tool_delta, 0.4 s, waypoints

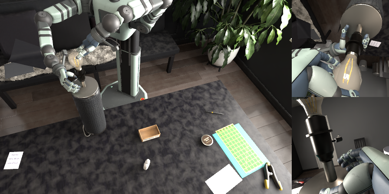R -270 765 625, 93 33 -16, -7 -27 -96, 60, tips 14 3 104, 18 76 105, 3 75 105, -11 76 102. L -247 598 625, -66 25 -71, 34 -74 -58, 39, tips 13 -6 105, 12 -77 105, 5 -37 54, -8 -36 48. Camera 1200, 5 81 59, 100 -7 0

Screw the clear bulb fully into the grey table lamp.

R495498503501500500507t491494498i500500500m500500500r500500500 L504505502542451518484t501495501i501509500m500500500r500501501
